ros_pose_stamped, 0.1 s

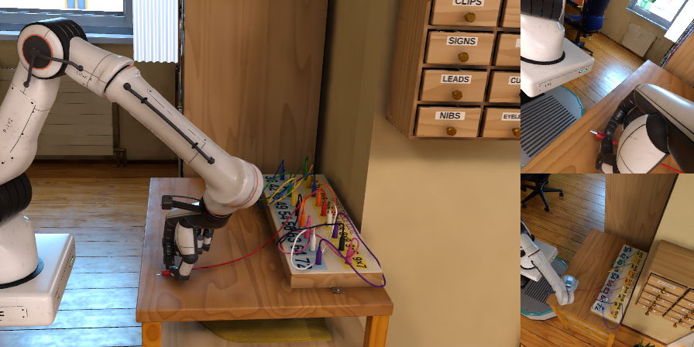R 430 -100 780, -20 -7 -98, -30 95 0, 0, tips 25 54 154, 26 79 156, 9 64 89, -14 61 80, -31 60 72. Base. Camera 454 -1250 1438, 12 93 -35, 99 -11 5
pose: {position: {x: 0.4297, y: -0.1004, z: 0.7796}, orientation: {x: 0.152, y: -0.983, z: 0.018, w: 0.105}}
gripper: {position: 0.0000}
thumb: {thumb_x: 0.0246, thumb_y: 0.0538, thumb_z: 0.1538}
index: {index_x: 0.0260, index_y: 0.0787, index_z: 0.1563}
middle: {middle_x: 0.0094, middle_y: 0.0640, middle_z: 0.0889}
ring: {ring_x: -0.0142, ring_y: 0.0605, ring_z: 0.0798}
little: {little_x: -0.0313, little_y: 0.0597, little_z: 0.0724}
base: {forward: 0.0000, left: 0.0000, turn_left: 0.000}

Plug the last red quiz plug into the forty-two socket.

pose: {position: {x: 0.4341, y: -0.0952, z: 0.8044}, orientation: {x: 0.146, y: -0.984, z: 0.013, w: 0.099}}
thumb: {thumb_x: 0.0259, thumb_y: 0.0661, thumb_z: 0.1485}
index: {index_x: 0.0281, index_y: 0.0670, index_z: 0.1501}
middle: {middle_x: 0.0094, middle_y: 0.0641, middle_z: 0.0887}
ring: {ring_x: -0.0143, ring_y: 0.0609, ring_z: 0.0795}
little: {little_x: -0.0303, little_y: 0.0589, little_z: 0.0726}
base: {forward: -0.0001, left: 0.0001, turn_left: 0.000}
